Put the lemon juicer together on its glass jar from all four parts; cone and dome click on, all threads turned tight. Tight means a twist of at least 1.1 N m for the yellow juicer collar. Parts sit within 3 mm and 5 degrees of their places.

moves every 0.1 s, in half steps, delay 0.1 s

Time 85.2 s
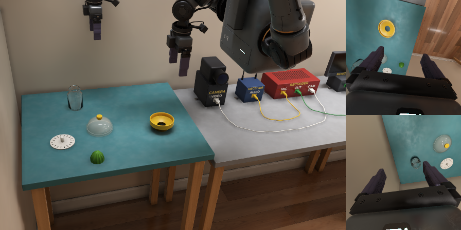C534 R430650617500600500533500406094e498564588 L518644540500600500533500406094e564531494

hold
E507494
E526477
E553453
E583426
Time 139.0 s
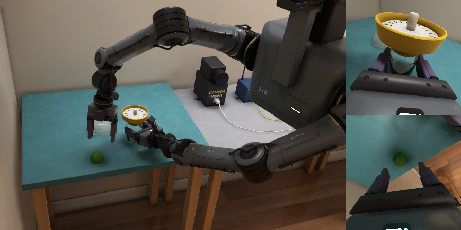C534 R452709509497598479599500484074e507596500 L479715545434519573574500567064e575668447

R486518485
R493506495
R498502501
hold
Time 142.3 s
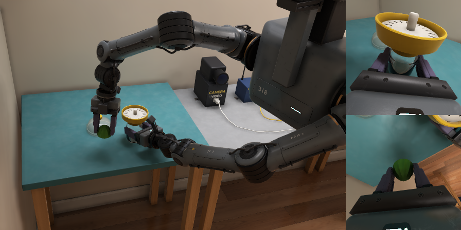C534 R459698517497598479600501491049e513589496 L479715545434519573574500567064e575668447

R561454568501492497500
R561464568499492498500e504458522
R558474567500492500500e501454533
R551484562502492499500e498470528
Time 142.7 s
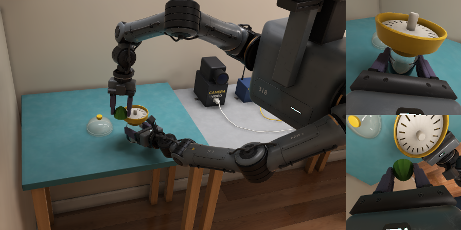C534 R472688532498598479600501497049e514579500 L479715545434519573574500567064e575668447

R545494549501492497500
R531508536500494500500
R521520523500496500500
R508516512
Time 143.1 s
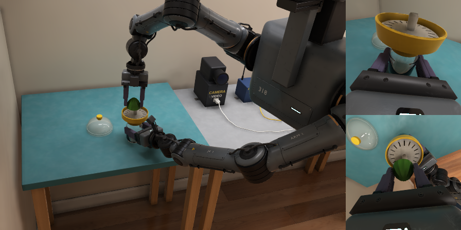C534 R481688541500598479600501502049e512579504 L479715545434519573574500567064e575668447

hold
hold
hold
R502502499
R501506497
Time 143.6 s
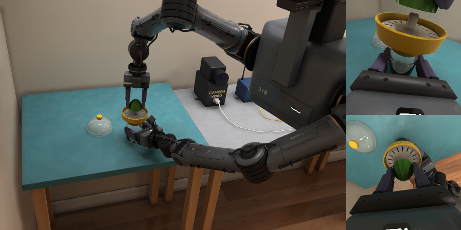C534 R481689542500598479600501503049e512580504 L479715545434519573574500567064e575668447

R501510497
R500512500
R500512500
R500510500
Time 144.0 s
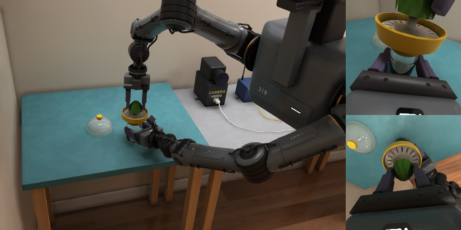C534 R481691542500598479600501503049e511581504 L479715545434519573574500567064e575668447

R502512499499498498500
R502512499
R500512500
R500512500
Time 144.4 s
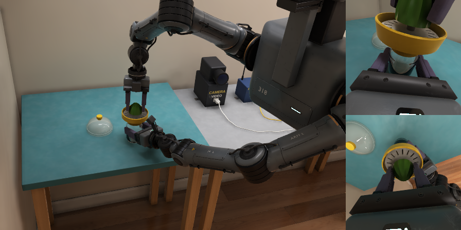C534 R481694542501598479600500504049e509583504 L479715545434519573574500567064e575668447

R500512500
R502512499
R501510497
R501512497
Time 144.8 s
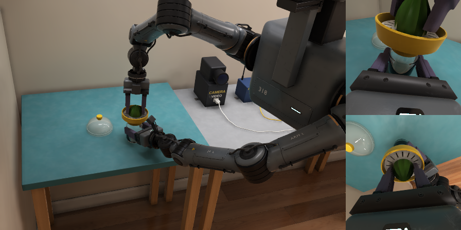C534 R481696542501598479600500504049e508584504 L479715545434519573574500567064e575668447

R501516497
R502522499
R502526499
R502500499500500500500 L502500499
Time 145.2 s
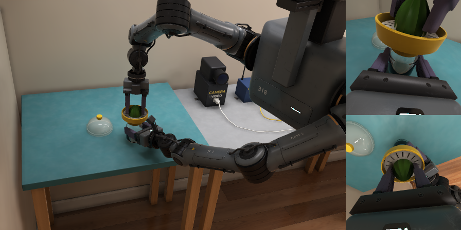C534 R481696542501598479600500504049e508585505 L479715545434519573574500567064e575668447

hold
hold
hold
hold
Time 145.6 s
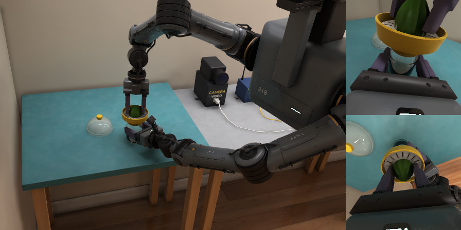C534 R481696542501598479600500504049e508585505 L479715545434519573574500567064e575668447

hold
R501500497500500500515
hold
hold
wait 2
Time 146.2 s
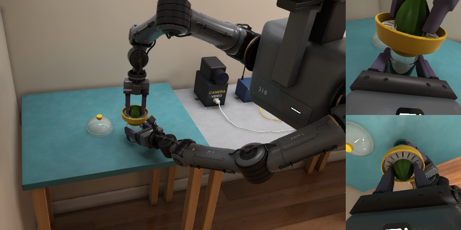C534 R481696542501598479600500504059e508585504 L479715545434519573574500567064e575668447

hold
hold
R498480501
R498456501501500502500
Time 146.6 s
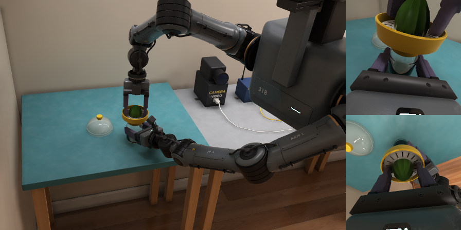C534 R481695542501598479600500504064e509584504 L479715545434519573574500567064e575668447

R488434504
R473424509500500500486
R447454520502500499500
R423498529
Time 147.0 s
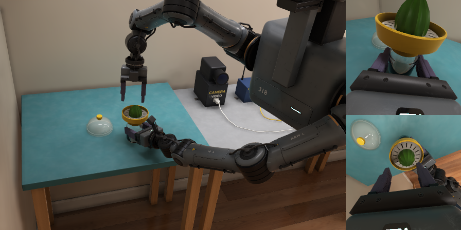C534 R475681544500598480600501504064e512576506 L479715545434519573574500567064e575668447

R415534531
R417554530
R425564528
R432564525503500501500
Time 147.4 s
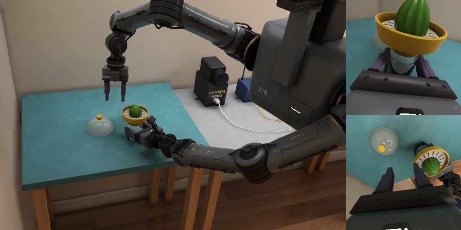C534 R457691551501598480600499504050e500586518 L479715545434519573574500567064e575668447

R443560520
R453552517
R462542514501502502500
R470534511
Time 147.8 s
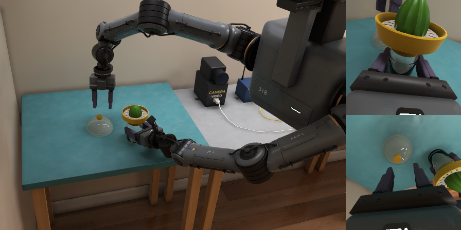C534 R446703555501598481600499503050e493595527 L479715545434519573574500567064e575668447

R482520504
R494508501
hold
hold
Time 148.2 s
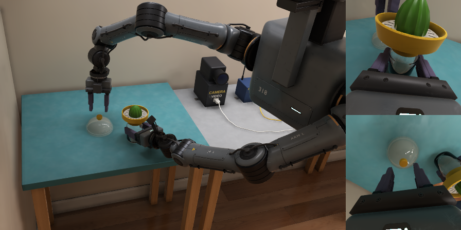C534 R443705555501598481600500503050e492598529 L479715545434519573574500567064e575668447

R502514499501500502500
R503530496
R503534496
R501530497500500500460
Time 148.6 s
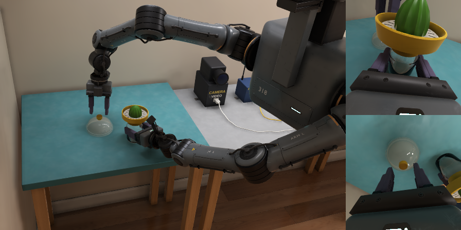C534 R444711555500598482600500503050e491601528 L479715545434519573574500567064e575668447

R500524500500500500460
R500518500500500500460
R500510500
R500504500500500500460
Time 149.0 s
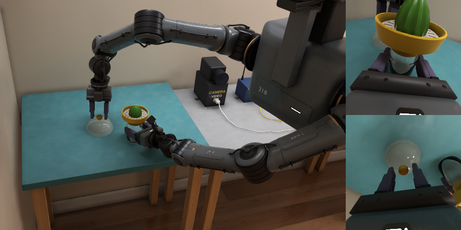C534 R444715555500598482600500503030e491604528 L479715545434519573574500567064e575668447

R500500500500500500470
hold
R500500500
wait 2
R500480500
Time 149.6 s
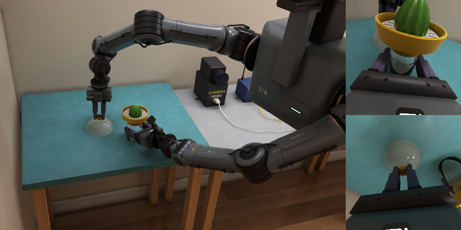C534 R444715555500598482600500503021e491604528 L479715545434519573574500567064e575668447

R501458502
R503436501500498500500
R505420502500494500500
R512408501500492500500
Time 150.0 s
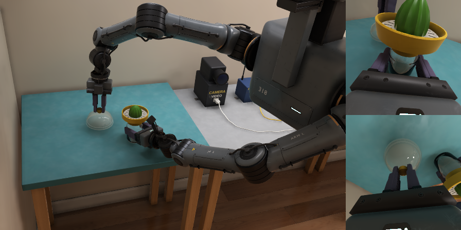C534 R445701555500598482600501505021e493595527 L479715545434519573574500567064e575668447

R518404500499490498500
R528404497499486498500e532434488
R539408494500482500500e541422488
R555418489500476500500e548426480
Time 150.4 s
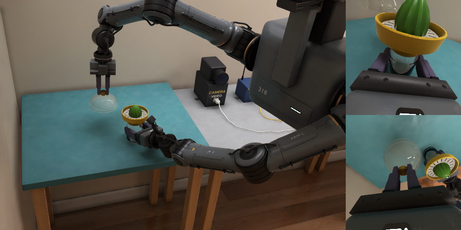C534 R451680554502598482599501515021e501579524 L479715545434519573574500567064e575668447

R570430483499472498500e556430474
R581448475501470497500e556448461
R588468470502468499500e553470445
R584494467500468500500
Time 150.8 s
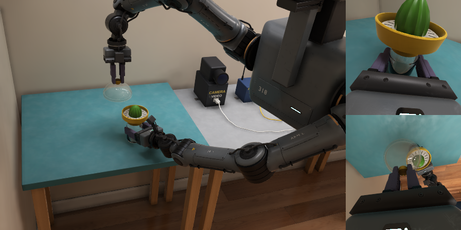C534 R468668549506598483593501537021e513568514 L479715545434519573574500567064e575668447

R572514469499468498500
R554532473501472497500
R536542478502480499500
R520544486500488500500
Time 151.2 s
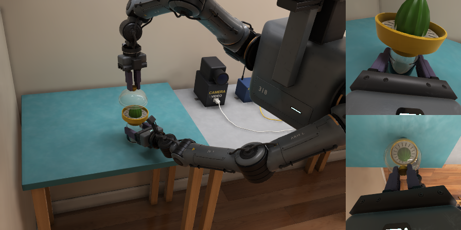C534 R481674543510598485583500556021e518571504 L479715545434519573574500567064e575668447

R506536495500492500500
R500520500
hold
hold
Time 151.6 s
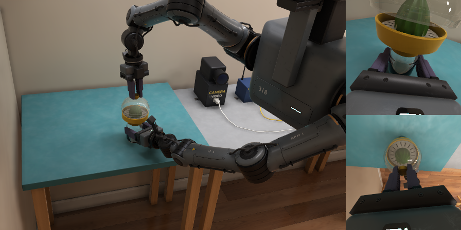C534 R481679543510598485581500558021e516575503 L479715545434519573574500567064e575668447

R500500500
hold
R501504497
R502508495
R502510495
R501510497
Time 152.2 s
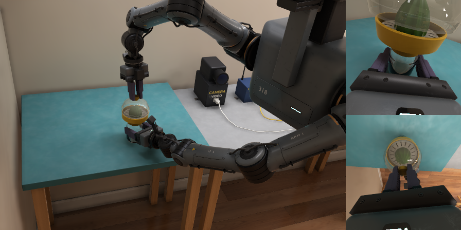C534 R482680542510598485581500558021e516575502 L479715545434519573574500567064e575668447

R500510500
R501510502
R500512500
R500512500
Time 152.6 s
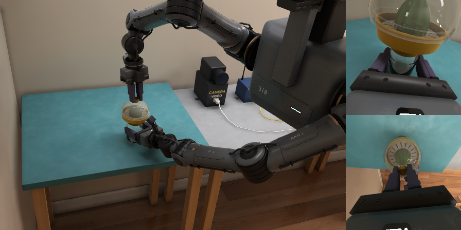C534 R482683542510598485581500558021e515577502 L479715545434519573574500567064e575668447

R500510500
R501512497
R501516497
R501520497
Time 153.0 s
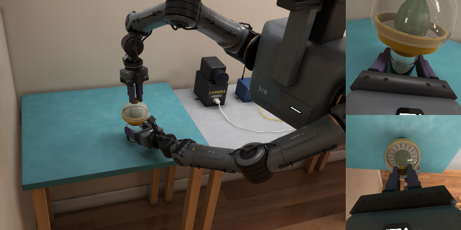C534 R481684542511598485581500558021e514578502 L479715545434519573574500567064e576668447

R503524496
R502500499500500500500 L502500499
R503500496
hold
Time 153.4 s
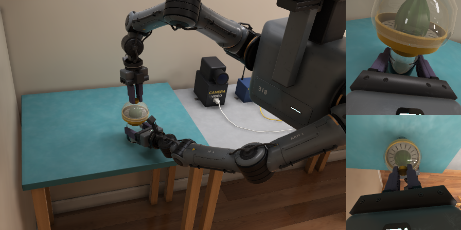C534 R482684542510598485581500558021e514578502 L480715544434519573574500567064e575668447

hold
hold
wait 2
R501498497
R501496497
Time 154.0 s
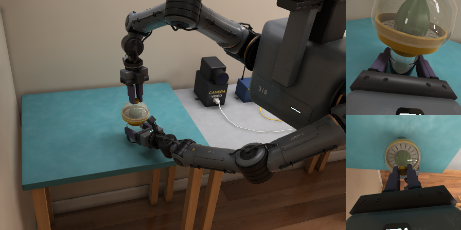C534 R482684542510598486581500558021e514578502 L480715544434519573574500567064e576668447

R499494498
hold
hold
hold
R500500500500500500500
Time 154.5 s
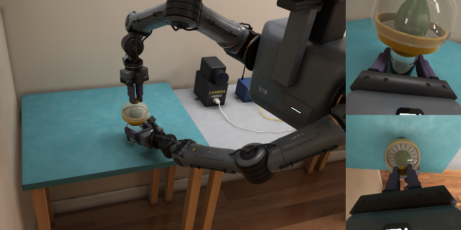C534 R482684542511598486581500558021e515578502 L480714544434519573574499567064e576668447

hold
hold
hold
R500500500
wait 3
R500500500500500500539 L500502500500500500530
hold
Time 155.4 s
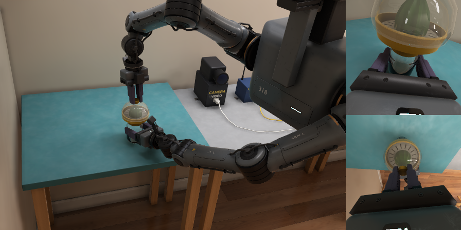C534 R482684542511598486581500558021e514578502 L480715544434519573574499567064e576668447

hold
hold
hold
hold
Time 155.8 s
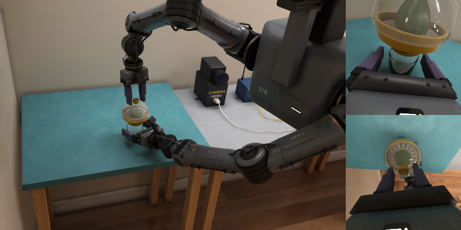C534 R482684542511598486581500558060e514578502 L480715544434519573574500567094e576668447

hold
R500484500 L510496488
R499458498 L526492471
R499440503e525452519 L541488453
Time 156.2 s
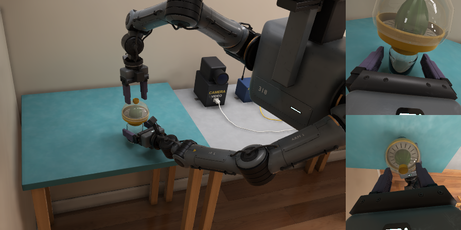C534 R482679542510598486581500558060e516575502 L482714542434519573574500568094e576668441

R495434513e526440534 L550486444
R492440524e516452537 L549486446
R487450533e504470531 L546486453
R488458535500500500500e498482528 L538488459
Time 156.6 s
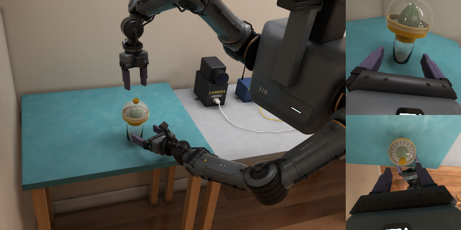C534 R480666547510598486581500558060e520565509 L493711530434519572574500568094e580667423

R490466529 L530492467
R494480519 L521494479
R496492506
L502500499
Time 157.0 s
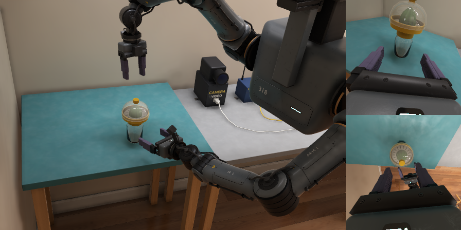C534 R478661551510598485581500558060e520563512 L498709524434519572574500568094e583666416

hold
L500500500
hold
hold
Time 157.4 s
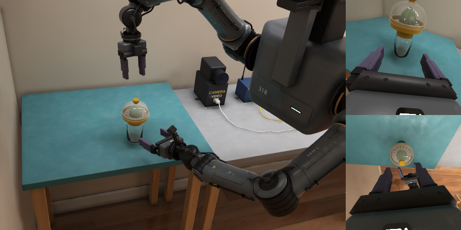C534 R478661551510598485581500558060e520563512 L498709524434519573574500567094e583666416

hold
hold
hold
hold
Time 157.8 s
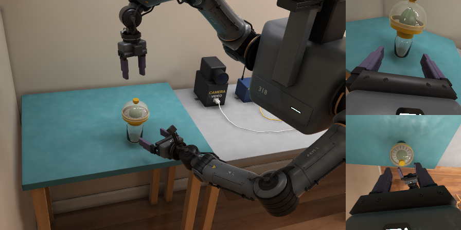C534 R478661551510598485581500558060e520563512 L498709524434519573574500567094e583666416

done
